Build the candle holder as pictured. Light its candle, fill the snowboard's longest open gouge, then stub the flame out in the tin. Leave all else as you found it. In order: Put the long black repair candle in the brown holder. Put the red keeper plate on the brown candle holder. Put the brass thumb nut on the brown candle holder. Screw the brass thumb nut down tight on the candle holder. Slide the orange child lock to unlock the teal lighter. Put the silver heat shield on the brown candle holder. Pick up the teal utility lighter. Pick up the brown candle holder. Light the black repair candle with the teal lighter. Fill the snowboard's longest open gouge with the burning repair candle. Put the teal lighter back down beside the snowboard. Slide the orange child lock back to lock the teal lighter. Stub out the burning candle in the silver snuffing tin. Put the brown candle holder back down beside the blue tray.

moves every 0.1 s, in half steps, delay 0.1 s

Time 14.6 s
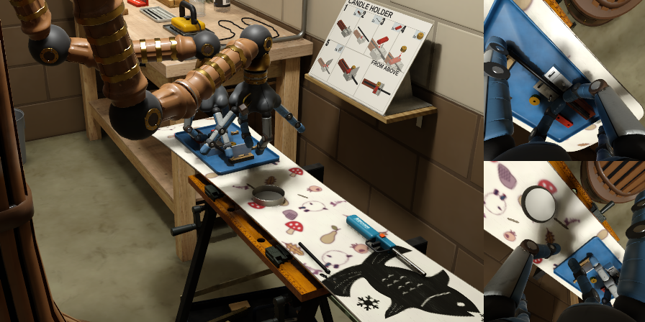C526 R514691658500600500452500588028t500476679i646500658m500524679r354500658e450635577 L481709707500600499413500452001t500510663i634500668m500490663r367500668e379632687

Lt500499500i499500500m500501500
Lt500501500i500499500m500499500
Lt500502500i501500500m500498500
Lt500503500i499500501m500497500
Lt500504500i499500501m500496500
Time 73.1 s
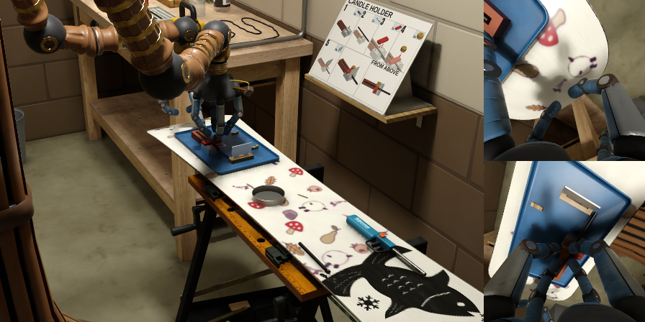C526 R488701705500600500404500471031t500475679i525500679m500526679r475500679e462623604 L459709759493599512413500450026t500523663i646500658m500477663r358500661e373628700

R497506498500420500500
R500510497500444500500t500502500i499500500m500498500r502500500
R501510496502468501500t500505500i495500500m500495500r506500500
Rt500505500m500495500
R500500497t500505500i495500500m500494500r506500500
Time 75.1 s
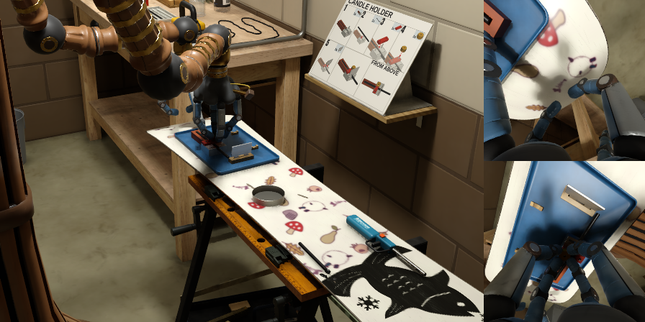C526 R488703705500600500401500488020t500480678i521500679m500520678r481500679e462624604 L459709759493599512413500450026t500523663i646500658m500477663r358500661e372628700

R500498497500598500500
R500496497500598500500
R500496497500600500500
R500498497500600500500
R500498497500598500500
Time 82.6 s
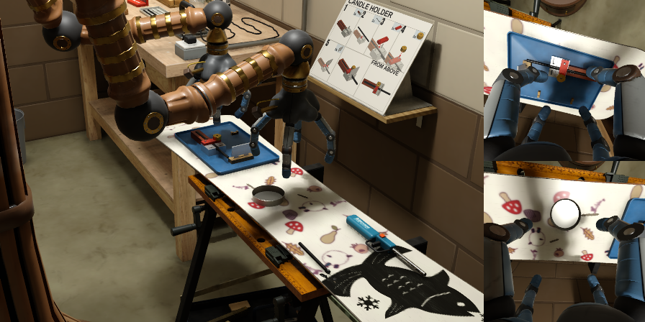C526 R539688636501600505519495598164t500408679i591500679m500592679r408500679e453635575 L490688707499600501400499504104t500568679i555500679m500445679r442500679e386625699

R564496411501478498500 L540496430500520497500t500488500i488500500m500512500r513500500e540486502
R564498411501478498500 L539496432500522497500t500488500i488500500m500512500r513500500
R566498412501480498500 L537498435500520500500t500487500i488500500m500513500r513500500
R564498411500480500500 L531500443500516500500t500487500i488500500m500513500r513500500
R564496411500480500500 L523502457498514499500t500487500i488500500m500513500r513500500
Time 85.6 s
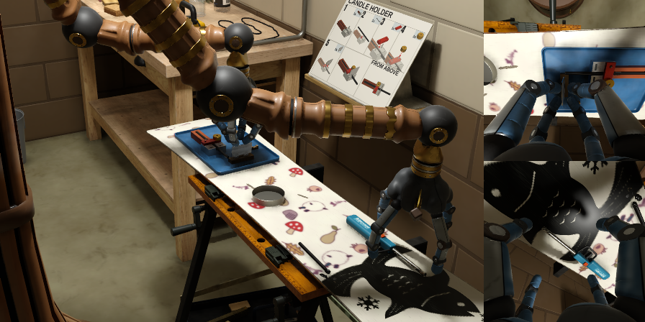C526 R595702561495599509456489589164t500408679i592500679m500592679r408500679e495618561 L503697684500600500404500527024t500522679i522500678m500479679r478500679e399622696

R492506501501500498500 L500498497505502503500
R487514505 L500498493511502505500
R489518505 L503498490514500508500
R496518502 L504498491514498508500
R497516500 L502502494513500507500
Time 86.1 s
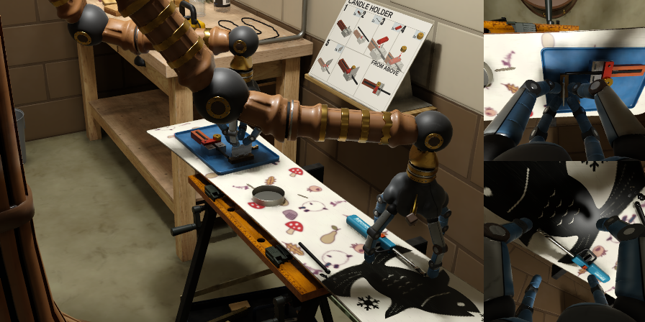C526 R594706562495599510456489589164t500408679i592500679m500592679r408500679e494619561 L504697683495600508404493527024t500522679i522500678m500479679r478500679e403620695

R497514500t500506500i497500500m500497500r503500500 L498508496508500503500
R497508500t500508500i491500500m500492500r508500500 L496514502
R497502500t500506500i489500500m500489500r511500500 L496518502
Rt500502500i494500500m500495500r505500500 L495518504
R497498500i496500500m500502500r505500500 L495516504
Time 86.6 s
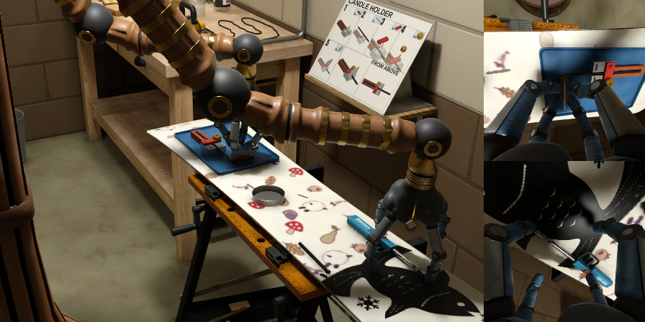C526 R594709562495599510456489589150t500415679i583500679m500584679r416500679e494618561 L504700682493599513404490527024t500522679i522500678m500479679r478500679e407619694

Rt500498500i496500500m500496500 L496510502
Rt500503500i490500500m500489500r510500500
Rt500506500i489500500m500485500r511500500
Ri490500500r510500500 Lt500497499i498500500m500502500r502500500
Rt500508500i492500500m500489500r507500500 Lt500494499i496500500m500504500r505500500
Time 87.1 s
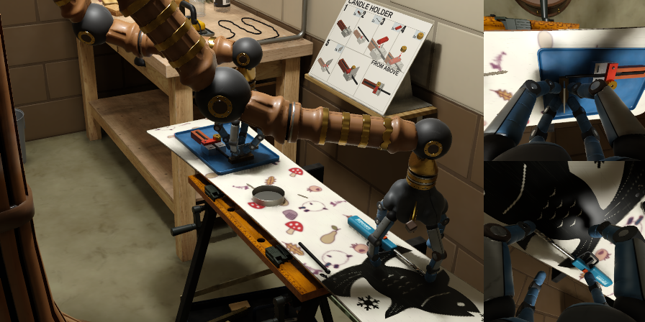C526 R594709562495599510456489589144t500415679i572500679m500579679r427500679e495618561 L504702683493599513404490527024t500522679i522500678m500479679r478500679e407619693

Rt500509500i494500500m500490500r506500500 Lt500495500
Rt500510500i494500500m500490500r506500500 Lt500496500i496500500m500505500r505500500
Rm500490500 Lt500496500i495500500m500505500r505500500
Rt500507500i499500500m500492500r501500500 Lt500495500m500505500r505500500
Rt500505500i502500500m500493500r498500500 Li495500500m500505500r505500500
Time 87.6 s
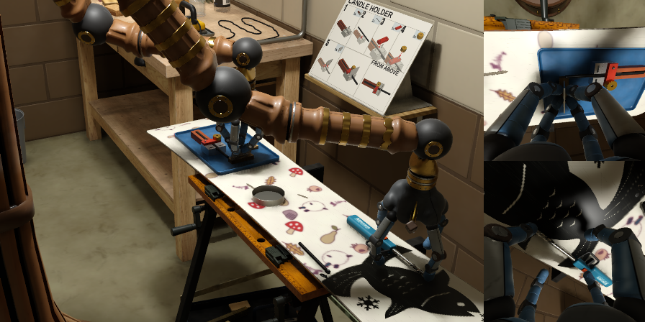C526 R594709562495599511456488589137t500419679i564500679m500576679r435500679e495618561 L504702683493599513404490527011t500515679i516500679m500485679r485500679e407619693

Rt500504500i503500500m500494500r497500500 Lt500501500i495500500m500501500r506500500
Ri504500500r496500500 Lt500497498i496500498m500505497r505500497
Rm500495500 Lt500491495i489500493m499512492r512499492
Rt500503500 Lt500486492i483501488m499519488r518499487
Ri502500500r498500500 Lt500488493i484501490m499517490r516499489
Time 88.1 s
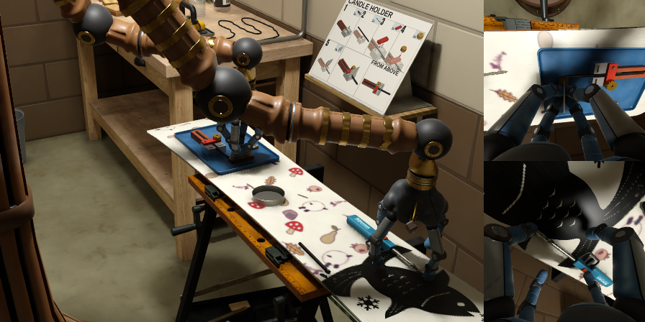C526 R594709562495599511456488589138t500419679i568500679m500576678r431500679e495618561 L504702683493599513404490527005t500512678i513499678m501488678r488501678e407619693

Lt500491495i488502493m499513493r513499493
Rm500495500 Lr512499493
Lm498513493
hold
Ri501500500
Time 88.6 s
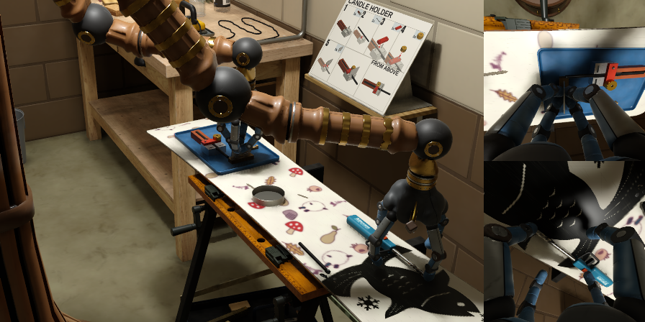C526 R594709562495599511456488589138t500419679i569500679m500576678r430500679e495618561 L504702683493599513404490527005t500512678i512499678m501488678r489501678e407619693

hold
hold
R497496500t500501500m500498500 L498488499e511492508
R497494500t500501500i499500500m500500501 L500476497
R497494500t500499500i501500500m500501500r499500500 L500468497
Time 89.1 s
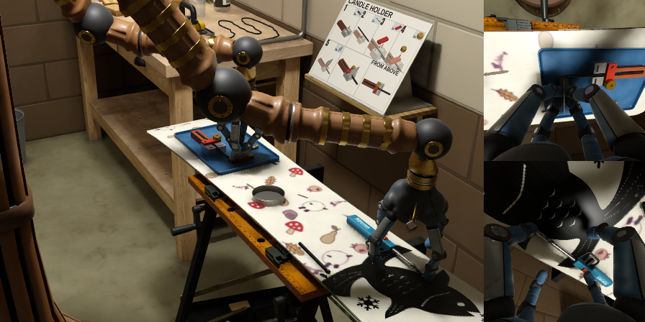C526 R594709562495599511456488589138t500419679i570500679m500577678r430500679e495618561 L504701683493599513404490527005t500512678i512499678m501488678r489501678e407619694

R497490500t500498500i502500500m500502500r498500500 L495466497i488503493r513498492
R497478500t500497500i503500500m500502500r497500500 L478470506499502494500
R497468500t500496500i506500500m500504500r494500500 L459478520498502489500
R497468500t500492500i515500500m500509500r485500500 L446486528496500485500t500489494i486504491m497515491r515497491e415544481
R497474500i516500500m500509500r485500500 L442494530496500485500t500488493i484504490m497516490r517497490e407552451
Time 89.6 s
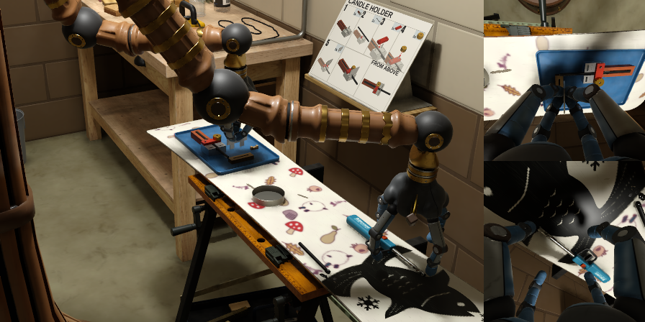C526 R594704562495599510456489589146t500415679i574500679m500580679r425500679e493619561 L499693685499599512404496528004t500512678i512499678m501488678r489501678e399622695

R497480500t500503500i501500500m500498500r501500500 L441500531497500483500t500487492i482504489m497518489r519497488e410552426
R491490509498500499500t500513500i495500500m500495500r504500500 L443502531499500484500e416544418
R484498523497502498500t500512500i495500500m500495500 L443502531500500486500i483504489
R472502539496504499500i496500500m500495500r504500500 L455508525501498488500
R463502555494506498500t500501500m500495500 L475518514
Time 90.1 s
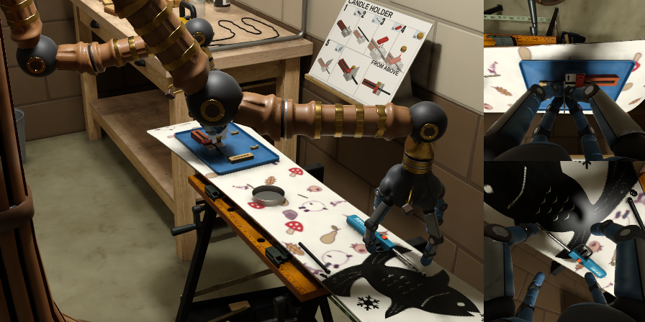C526 R592701565496600509457491590140t500422679i579500679m500581679r420500679e491621562 L485693693514599508405512527004t500512678i512500678m501488678r489501678e374635675

R456504565492508497500t500499500 L489520505501500498500
R457506567494508498500t500501500 Lt500489494i486505491m497515491r515497490
R458504566495506497500i494500500m500494500r506500500 Lt500491495i489505493m497512493r512497492
R459504561495506497500t500501500i499500500m500499500r500499500 L498498499
R463504552496506499500t500501500i501500500m500501500r499500500
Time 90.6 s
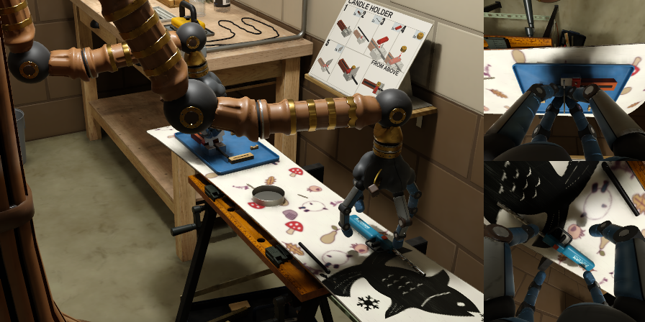C526 R581703582500600503463498593132t500423679i574500679m500574679r426500679e479627568 L484696694516598509405513527004t500512678i512500678m501488678r489501678e370637668

R473502537497504500500 Lr513497493
R484500523498502499500
hold
hold
R498498499
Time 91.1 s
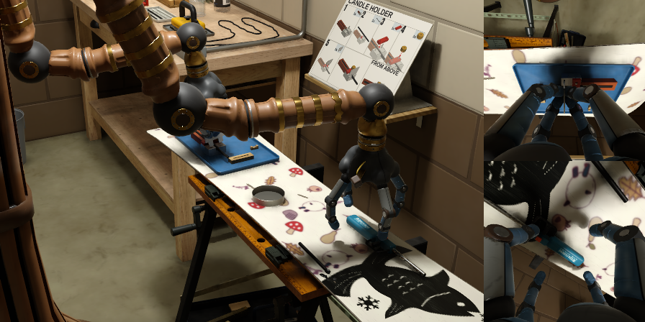C526 R577704589501600500465500594133t500423679i576500679m500576679r424500679e473629570 L484696694516598509405513527004t500512678i512500678m501488678r489501678e370637668

hold
hold
hold
Li488506493m496512493r513496492
R498496499
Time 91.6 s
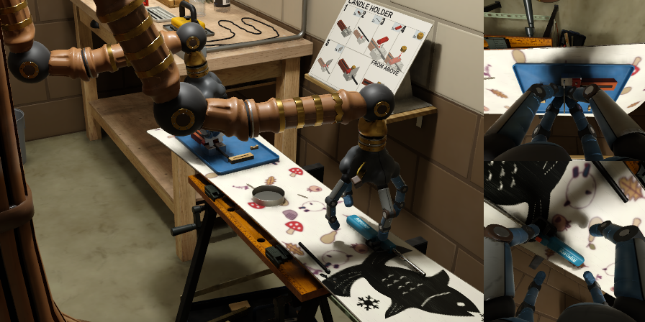C526 R577704589501600500465500594133t500423679i576500679m500576679r424500679e473629570 L484696694516598509405513527004t500512678i512500678m501488678r489501678e370637668

hold
hold
hold
L497504500
L497510500
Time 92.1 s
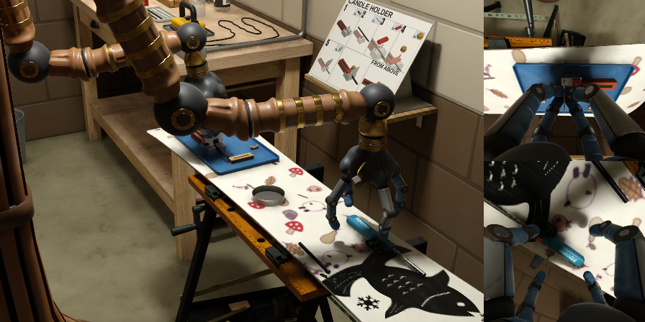C526 R577704589501600500465500594133t500423679i576500679m500576679r424500679e473629570 L484696694516598509405513527004t500512678i512500678m501488678r489501678e370637668

hold
L494502498
L492500497
L492500497499502502500
L497500500494502508500
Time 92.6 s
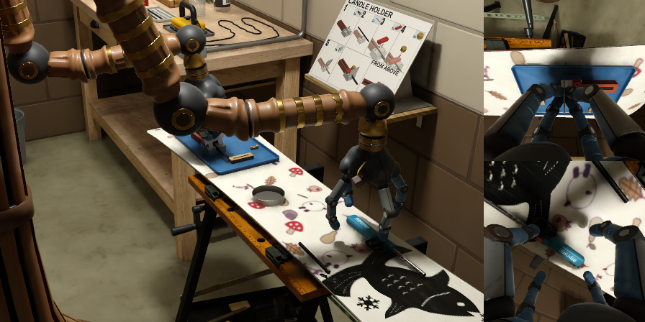C526 R577704589501600500465500594133t500423679i576500679m500576679r424500679e473629570 L483698694516598509405513527004t500512678i512500678m501488678r489501678e370637667

L504502505491500513500i488507493m495512493
L509506509490500517500t500490494i487507492m495513493r514496492
L509506509490500517500t500488493i485507491m495515491r516496490
L507506507492500511500t500487492i483507489m495517490r518496489
L505508503494500508500t500486492m495518489r519496488
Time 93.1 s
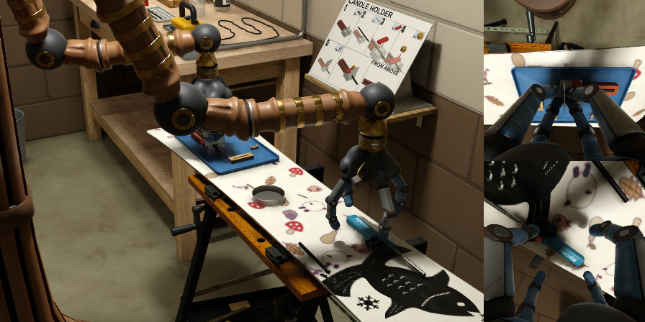C526 R577704589501600500465500594133t500423679i576500679m500576679r424500679e473629570 L485700695503600502404502527004t500512678i512500678m501488678r489501678e378633683

L502508501t500488493i486507491m495514491r516496490
L499506502t500491494i489507493m495511493r513495492
L497504500
R497498500 Lt500489494i488507493m495512493
L496502502t500488493i486508491m495514492r515496490
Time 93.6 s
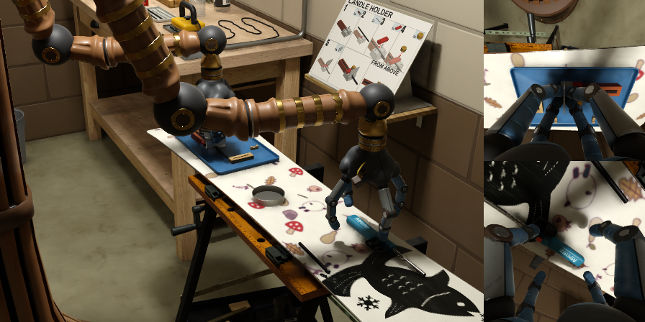C526 R577703589501600500465500594133t500423679i576500679m500576679r424500679e473629570 L485701695500600500404500527004t500512678i512500678m501488678r489501678e381631686

Lt500487493i484508490m494516491r517496489
Lt500486492i482508489m494517490r518496489
hold
R497498500 Lt500490494i487504492m496513492r514497491
R497508500499504502500 L497500500t500497498i496502497m499505497r505499497
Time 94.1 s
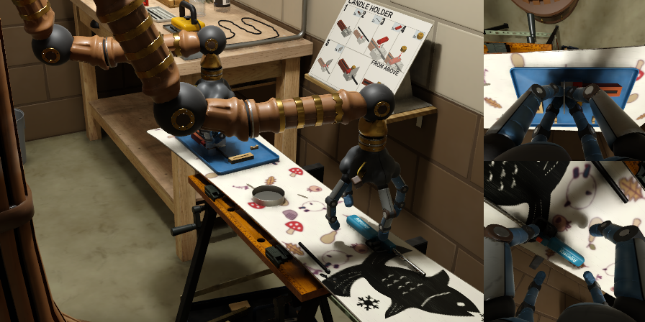C526 R577704589501600500465500594133t500423679i576500679m500576679r424500679e473629570 L485701695500600500404500527004t500512678i512500678m501488678r489501678e381631686

R498520503499506502500 L497498500t500501500i501500500m500499500r499500500
R498522503 Lt500501500i501500500m500499500r499500500
R497520500500502500500 Lt500502500i502501500m499498500r498500500
R498518499 Lt500502500i502501500m499498500r498500500
R498514499t500503500i497500500m500497500r503500500 L497496500t500505500i505501500m499495500r494499500
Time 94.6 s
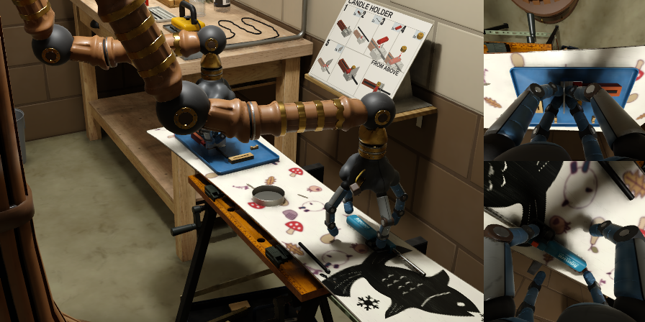C526 R577709589499600500468500595133t500423679i576500679m500576679r424500679e474629570 L485701695500600500404500527009t500514678i515499678m501486678r487501678e381631686

R497508500t500505500i495500500m500495500r505500500 L497480500t500506500i506501500m499494500r494499500
Rt500505500i495500500m500495500 L496464502t500503500i504500500m499497500r496499500
Rt500505500i495500500m500495500r505500500 L492464511t500506501i507500501m499493501r493500501
Rt500500501i495500500m500495500r505500500 L488472523t500511501i511500501m500489501r489500501
Rt500499500i495500500m499500500r505500500 L481484540t500516501i516500501m500484501r484500501e493496520
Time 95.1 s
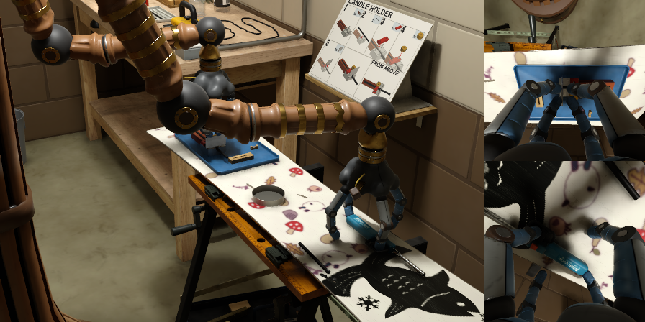C526 R577711589499600500468500595125t500428679i571500679m500572679r429500679e475628570 L484695697500600500404500527023t500522679i522500678m500479678r479500678e381631687

Ri495500500r505500500 L474494553t500515499i515500500m500484500r484500500e489496519
Ri495500500m500501500r505500500 L474498557t500509499i510500500m500489500e487498515
Ri495500500r505500500 L475500556t500504500e488498513
Ri495500500r505500500 L475504551e491498513
Ri495500500r505500500 L477510545e492496511
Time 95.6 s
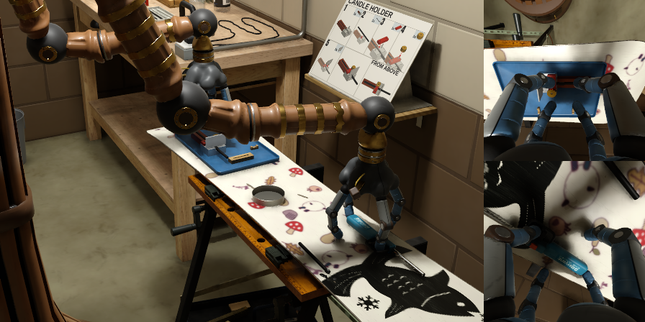C526 R577711589499600500468500595126t500427679i564500679m500573679r436500679e475629570 L479694711500600500404500527058t500539679i539500679m500462679r462500679e377631689

Ri495500500r505500500 L483524530503500500500e495498507
Ri495500500r505500500 L492534514
Ri495500500r506500500 L495536504
Ri495500500r506500500 L497530500
Ri495500500r506500500 L497518500
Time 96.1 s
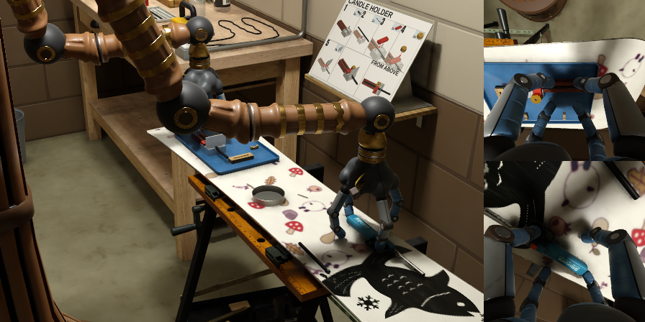C526 R577711589499600500468500595126t500427679i557500679m500573679r444500679e475629570 L476702716500600500404500527058t500539679i539500679m500461679r461500679e375631690

Ri495500500r506500500
Ri495500500r506500500 L497498500
Ri495500500r506500500
Ri495500500r506500500 L498500499
Ri495500500r506500500 L498508499
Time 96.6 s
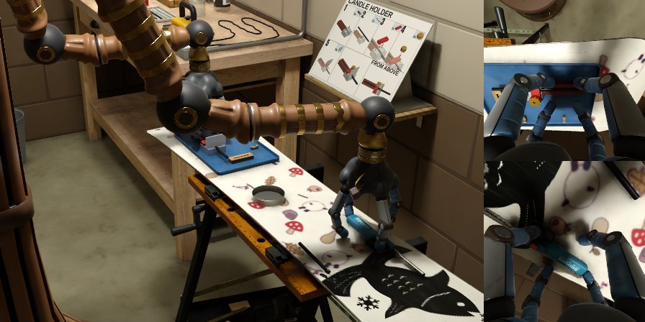C526 R577711589499600500468500595127t500427679i549500679m500573679r453500679e475629570 L476703716500600501404500527058t500539679i539500679m500461679r461500679e375632689

Ri495500500r506500500 L498518499497500500500
Ri495500500r506500500 L497522498
Ri495500500r506500500 L498520499
Ri495500500r506500500 L498518499
Ri495500500r506500500 L497514500
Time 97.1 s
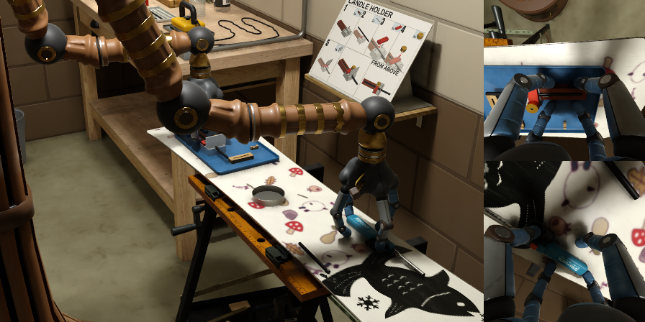C526 R577711589499600500468500595127t500427679i542500679m500573679r461500679e475629570 L477708716500600499404500527058t500539679i539500679m500461679r461500679e376631689

Ri495500500r506500500 L497508500
Ri495500500r506500500 L498502499
Ri495500500r506500500
Ri495500500r506500500 Lt500496500i498500500m500503500r502500500
Ri495500500r506500500 Lt500494500i496500500m500505500r505500500
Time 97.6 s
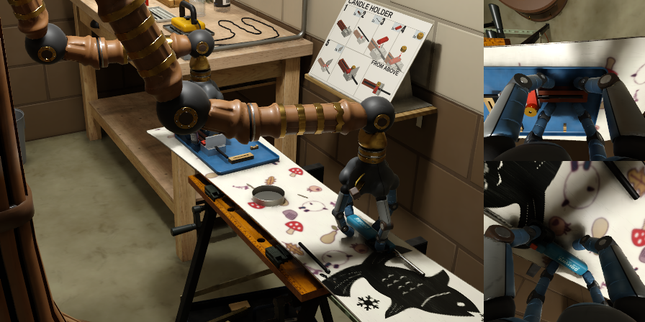C526 R577711589499600500468500595127t500427679i535500679m500573679r470500679e475629570 L477710716500600499404500527058t500539679i539500679m500461679r461500679e376631689

Ri495500500r506500499 Lt500494500i496500500
Ri495500500r500500499 Lt500494500i496500500m500505500r505500500
Ri495500500 Lt500499500i496500500m500505500r505500500
Ri494500500 Li496500500m500505500r505500500
Ri494500500 Li495500500m500502500r501500500
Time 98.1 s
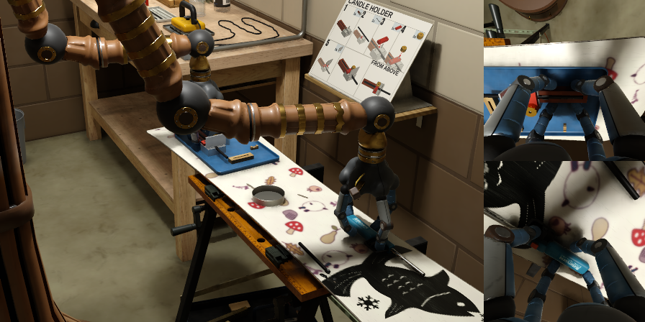C526 R577711589499600500468500595127t500427679i528500679m500573679r473500679e475629570 L477710716500600499404500527045t500532679i533500679m500468679r467500679e376631689

Ri494500500 Li499500500m500500499
Ri494500500 Lt500493497i493499497m500508496r508500496
Ri494500499 Lt500487494i485499492m500517492r517500492
Ri494500499 Lt500484492i479499489m501523489r523501489
Rt500502500i497500498m500497500r502500499 Lm503520490r520503490
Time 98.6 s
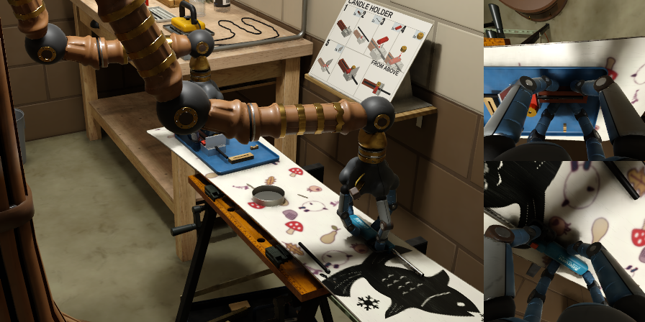C526 R577711589499600500468500595127t500427679i520500679m500573679r472500679e475629570 L477710716500600499404500527037t500529678i528502677m497473677r472497677e376631689

Rt500504500i494500497m500494500r506500498 Lt500487494i485496493m506517492r517506492
Rt500504500i495500497 Li486493493r516508492
Li487492494m507515492r516509492
R498494499 L496496499i487491494m508516492r516510492
R498484499 L497484500
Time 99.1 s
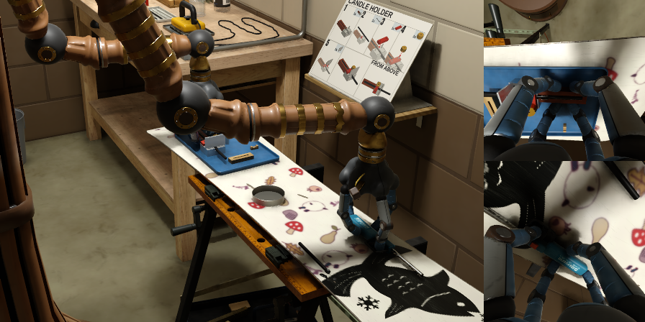C526 R577711589499600500468500595124t500428679i519500679m500571679r472500679e475629570 L476710716500600500404500527034t500528677i526504676m496475676r474495676e376631689

R498468499 L498470499i486491493m509516492r516512492
R497452500500502500500 L498452499
R496442499500508500500 L497436498500500500500i486490492m509516491r516514492
R494454498500532500500 L503428490502500501500
R493474500500558500500 L509430474503498502500i486488493m510516491r516515492
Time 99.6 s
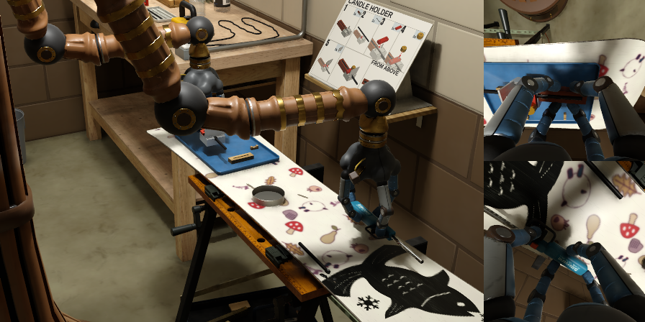C526 R577700589500600500474500597124t500428679i519500679m500571679r472500679e474629570 L477699716500600500404500527034t500528677i526504676m497474677r474495676e375632689

R493488500500576500500 L519452452507496505500e524490515
R491496499502584501500 L529476435508496506500e533488512
R490498497502584501500 L534492421510494507500i485487492m511516491r516516491e545488505
R490498497500584500500 L537496418513494507500e552488503
R490498497500584500500 L536500415513494507500e559484500
